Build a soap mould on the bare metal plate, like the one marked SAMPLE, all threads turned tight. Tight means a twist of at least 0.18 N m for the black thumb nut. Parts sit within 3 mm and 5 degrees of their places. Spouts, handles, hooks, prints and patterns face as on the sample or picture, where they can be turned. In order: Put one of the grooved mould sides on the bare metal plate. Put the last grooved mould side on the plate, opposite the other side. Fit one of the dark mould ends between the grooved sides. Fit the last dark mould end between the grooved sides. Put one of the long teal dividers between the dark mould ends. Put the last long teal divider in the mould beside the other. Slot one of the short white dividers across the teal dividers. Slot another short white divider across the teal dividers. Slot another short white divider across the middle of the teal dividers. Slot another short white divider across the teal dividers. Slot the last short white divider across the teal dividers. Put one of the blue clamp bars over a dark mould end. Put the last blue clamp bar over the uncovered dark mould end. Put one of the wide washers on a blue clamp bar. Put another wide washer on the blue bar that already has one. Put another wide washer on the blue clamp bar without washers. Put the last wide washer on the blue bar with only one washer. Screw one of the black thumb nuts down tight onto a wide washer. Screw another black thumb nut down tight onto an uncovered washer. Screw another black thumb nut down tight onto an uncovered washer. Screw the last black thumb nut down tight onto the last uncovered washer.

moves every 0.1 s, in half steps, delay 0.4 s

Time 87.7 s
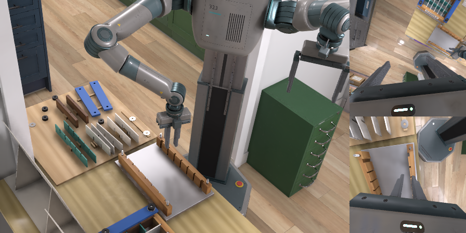C541 R517841604500600500596500530027e448732622 L621722542500600500404500529128e685668598

R367492592502600501500
R367494592502600501500
R368496590502600501500
R368498590502600501500
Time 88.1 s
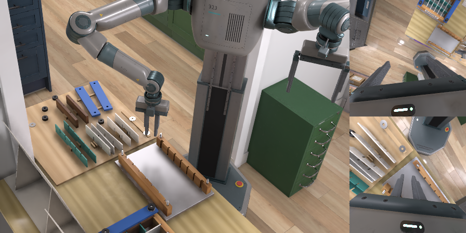C541 R496839618501600500597500475027e428732642 L621722542500600500404500529128e685668598

R368500590502600501500
R368502590501600503500
R368504590501600503500
R368506590501600503500
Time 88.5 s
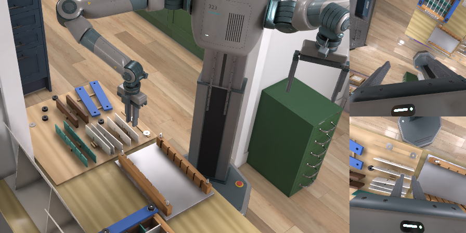C541 R475838632501600500569500428027e413732671 L621722542500600500404500529128e685668598

R368508590499600502500
R369510589499600502500
R368512590499600502500
R369516589501600503500
